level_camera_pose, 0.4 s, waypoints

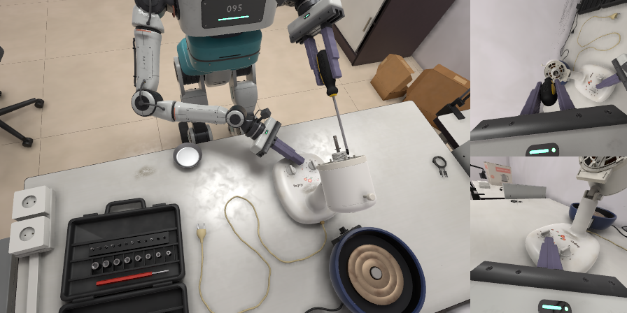R 274 787 424, 85 33 -42, -44 -1 -90, 0. L 260 465 483, 26 40 -88, -52 82 22, 33. Camera 845, 6 88 48, 100 -7 0
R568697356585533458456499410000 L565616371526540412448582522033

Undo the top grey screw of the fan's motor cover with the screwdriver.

R568702356583538458455500411000 L566617369525541412445581522000
